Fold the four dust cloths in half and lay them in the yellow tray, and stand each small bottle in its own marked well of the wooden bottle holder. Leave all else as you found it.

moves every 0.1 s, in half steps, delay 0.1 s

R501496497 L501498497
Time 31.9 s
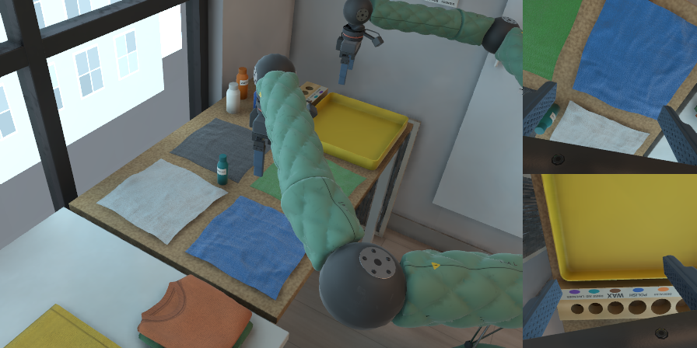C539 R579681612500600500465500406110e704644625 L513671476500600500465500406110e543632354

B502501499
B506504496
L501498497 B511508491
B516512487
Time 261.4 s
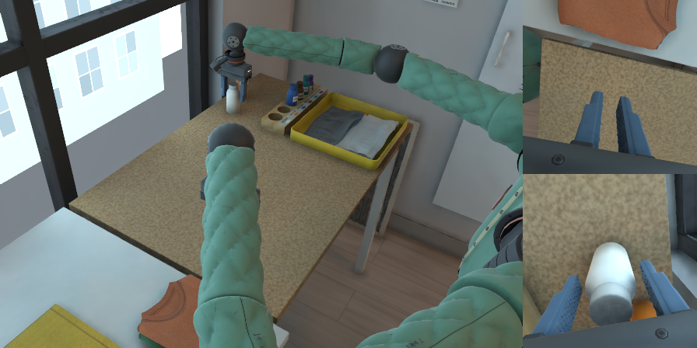C539 R488710617500600499415500552064e613659594 L493683427500600500415500552016e511638302

R504496499500500500496
hold
R503498500500500500496
hold
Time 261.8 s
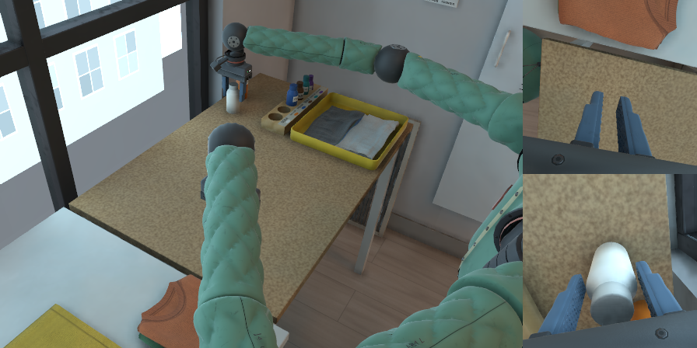C539 R488710617500600500415500552056e613659594 L493683427500600500415500552016e511638302

R503498500500500500496
hold
R503496500500500500496
hold
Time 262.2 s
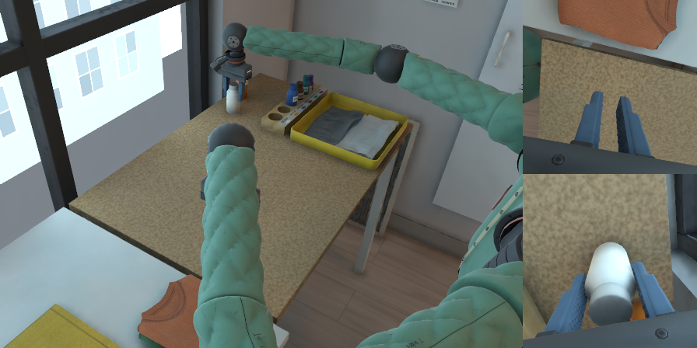C539 R488710617500600500415500552048e613659594 L493683427500600500415500552016e511638302

R503496500500500500496
hold
R503496500498500501496
hold
hold
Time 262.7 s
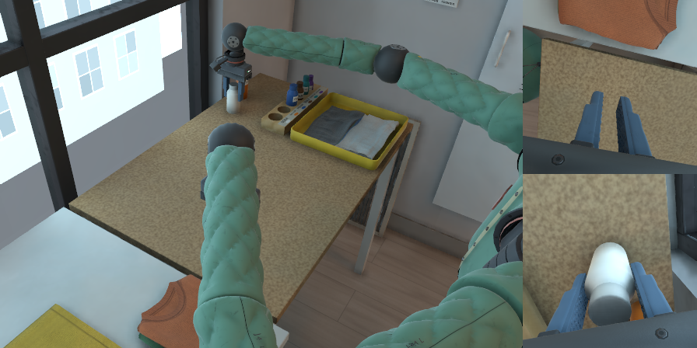C539 R488710617500600499415500552045e613659594 L493683427500600500415500552016e511638302

R503494500500500500505
R502490499
R503484497
R504478499
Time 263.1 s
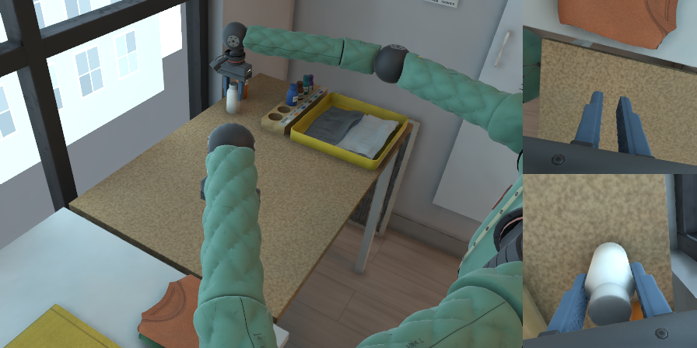C539 R487710617500600499415500552045e613659594 L493683427500600500415500552016e511638302

R503470500501500502500
R503464500
R503462500
R504460499
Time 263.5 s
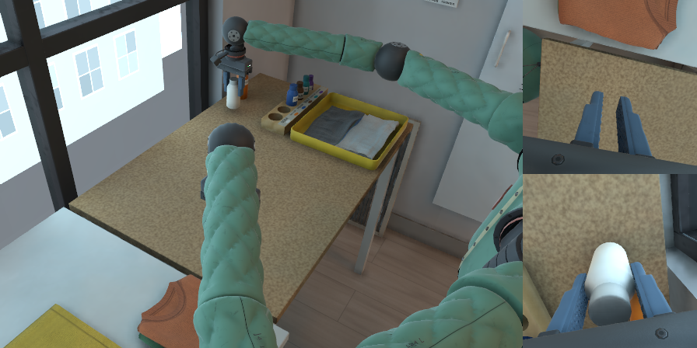C539 R488704617500600500415500552045e613657594 L493683427500600500415500552016e511638302

R506462498502500499500e480480488
R509466495
R518474490
R525484487
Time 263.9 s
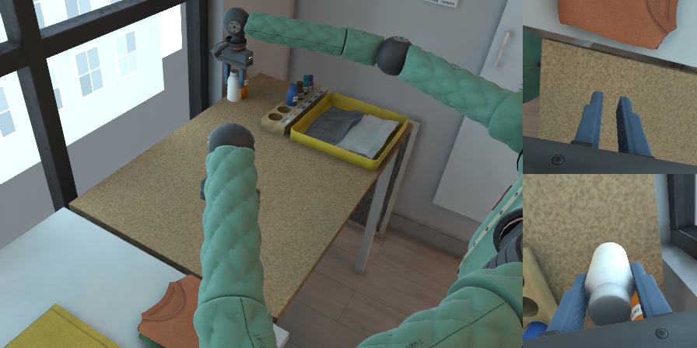C539 R488697617500600501415500552045e614652595 L493683427500600500415500552016e511639302

R533492486
R534496482
R536498481
R536498481
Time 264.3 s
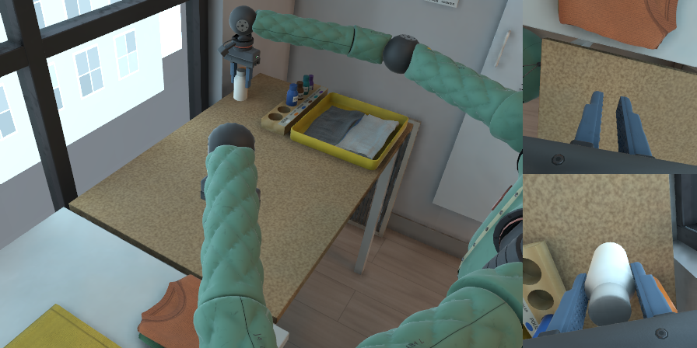C539 R494695613500600501415499552045e621653599 L493683427500600500415500552016e511639302

R537498482
R536498481
R536498481
R534498482e519506507
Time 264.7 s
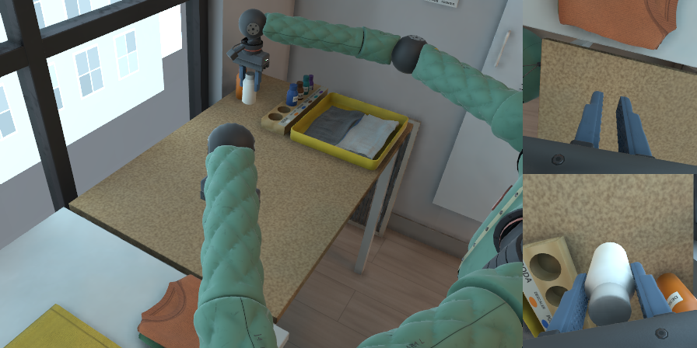C539 R502696609500600501415499552045e628654603 L493683427500600500415500552016e511639302

R536498481e519502507 Le492506509
R536498481
R537500482
R536498483
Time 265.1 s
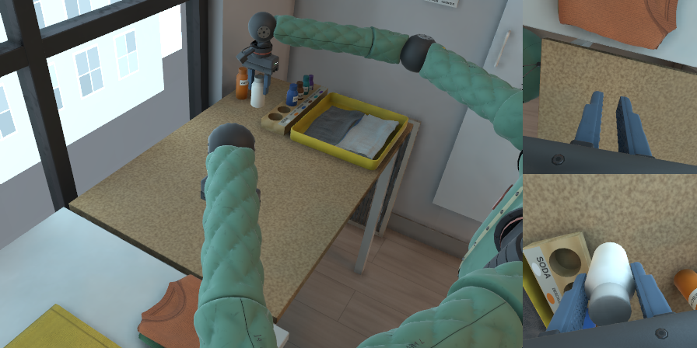C539 R509696605500600501415499552045e636655606 L493683427500600500415500552016e511639302

R536498483
R536498481
R534496482
R530496483
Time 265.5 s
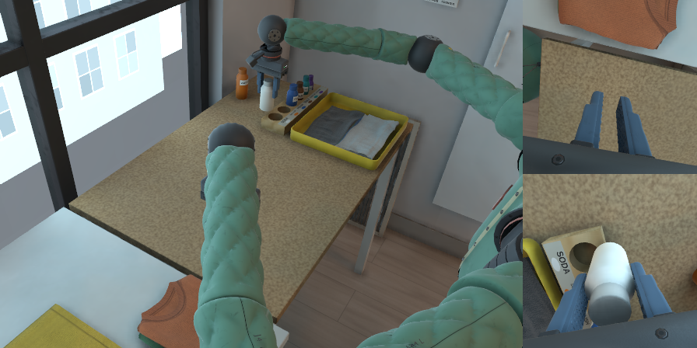C539 R517696601500600501415500552045e643656609 L493683427500600500415500552016e511639302

R524498488
R521498491
R515498493e500498500
R509498495
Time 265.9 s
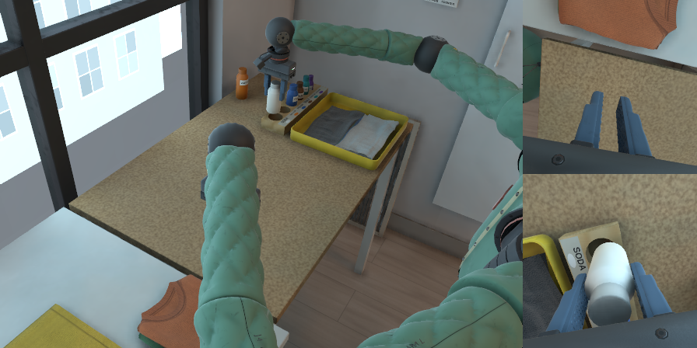C539 R522696598500600501415500552045e647657610 L493683427500600500415500552016e511639302

hold
hold
hold
R504498502
R506502501
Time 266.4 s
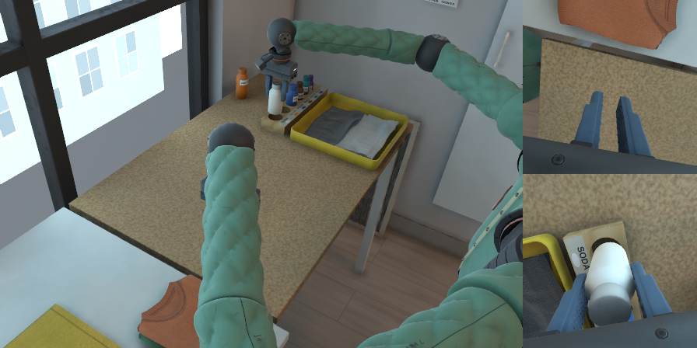C539 R523697597500600501415500552045e648656610 L493683427500600500415500552016e511639302

R506504498
R504502499
R504502499
R504502499498500501500
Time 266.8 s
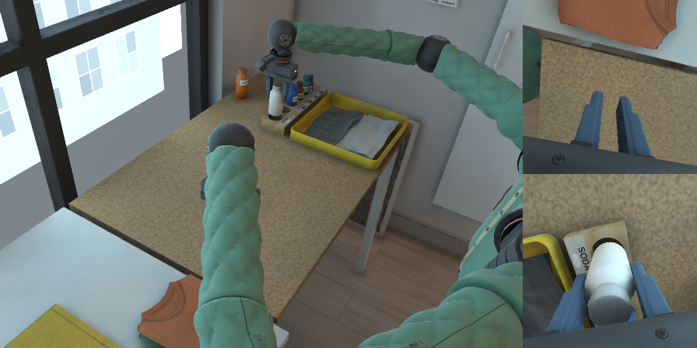C539 R523698597500600501415500552045e649656610 L493683427500600500415500552016e511639302

R504502499
R506502501
R504502499
hold
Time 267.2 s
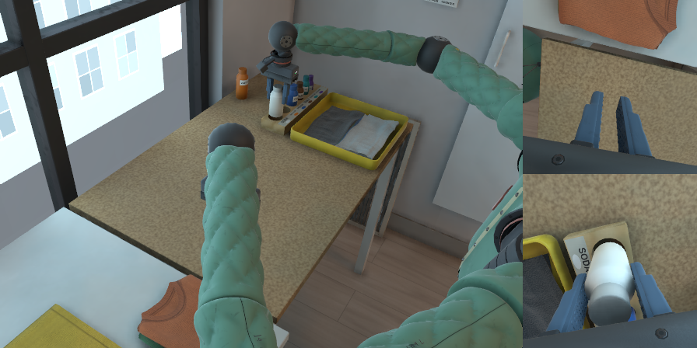C539 R524699597500600500415500552045e650657611 L493683427500600500415500552016e511639302

hold
R503496500
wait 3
R502498499
R502500496
